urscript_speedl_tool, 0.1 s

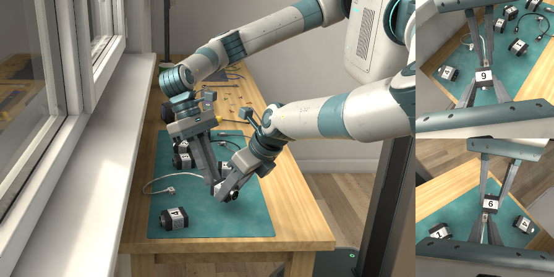R 27 548 942, 37 87 -34, -67 0 -74, 14. L 65 555 893, -38 86 34, 67 0 74, 44. Base. Camera 611, 1 42 91, 100 -3 0

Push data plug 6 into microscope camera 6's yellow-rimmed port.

speedl(in_tool([0.006, 0.010, 0.009, 0.00, 0.00, 0.00]), a=5) # right
rq_move(255) # right
speedl(in_tool([0.007, 0.006, 0.010, 0.00, 0.00, 0.00]), a=5) # left
rq_move(188) # left
set_base([0.000, 0.000, 0.00])
